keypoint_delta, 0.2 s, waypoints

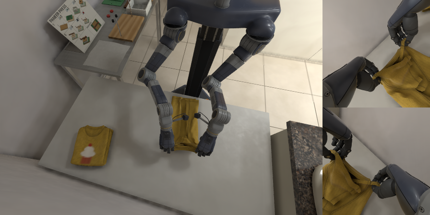R 33 844 172, 8 99 -13, 1 -13 -99, 2, tips 16 41 123, 21 58 125, 4 58 124, -12 54 122, -28 55 109. L 188 845 158, -8 99 -11, 46 14 88, 3, tips 16 -41 122, 22 -59 125, 4 -60 124, -12 -55 122, -28 -58 109. Base. Camera 943, -2 90 44, 100 3 0

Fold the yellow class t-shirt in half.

R500500500500499496500500505t501507498i500494498m500498499r500501500l500500500 L500500500498499496502501504t500495499i500505498m500501499r500500500l500500500 B500500500
